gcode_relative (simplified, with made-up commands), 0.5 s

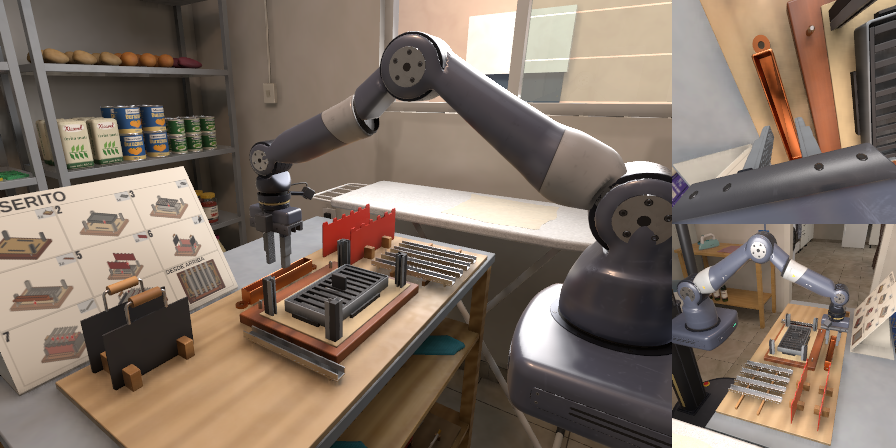R 669 66 74, 0 0 -100, -100 0 0, 33. Base. Camera 82 659 427, 56 -77 -31, -81 -58 -1

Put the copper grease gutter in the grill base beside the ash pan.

G91 G1 X0.4 Y-0.1 Z-34.8 A-0.2 B-0.1 C0.0 S51.6
